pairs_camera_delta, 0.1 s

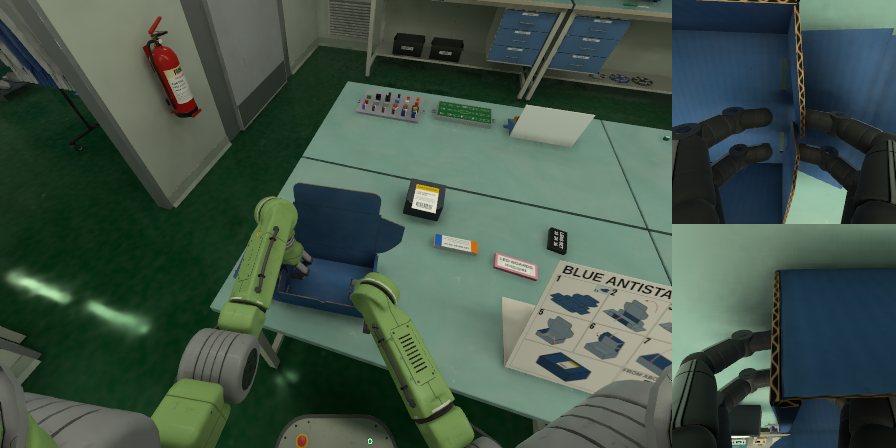R 98 191 815, 8 19 98, -98 -15 11, 4, tips 20 -10 131, 18 10 130, -18 10 129, -18 -11 130. L -132 136 843, 0 61 79, -98 -15 12, 24, tips 18 21 130, 18 -19 131, -18 -19 130, -18 19 130. Base. Head 0 52. Camera 1608, 0 -62 -79

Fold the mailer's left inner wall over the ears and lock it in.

R: position x=+0 y=+0 z=+0 rotation rx=+0.0 ry=-0.2 rz=+0.0 grip=-4 thumb thumb_x=-1 thumb_y=+20 thumb_z=-17 index index_x=-1 index_y=-29 index_z=-26 middle middle_x=-1 middle_y=-28 middle_z=-25 ring ring_x=-1 ring_y=+29 ring_z=-23 | L: position x=+0 y=-2 z=-5 rotation rx=-0.3 ry=+0.2 rz=-0.2 grip=+2 thumb thumb_x=+0 thumb_y=+2 thumb_z=+0 index index_x=+0 index_y=-3 index_z=+0 middle middle_x=+0 middle_y=-3 middle_z=+0 ring ring_x=+0 ring_y=+3 ring_z=+0 | base forward=+0 left=+0 turn_left=+0.0 | head pan=+0.1 tilt=+0.0
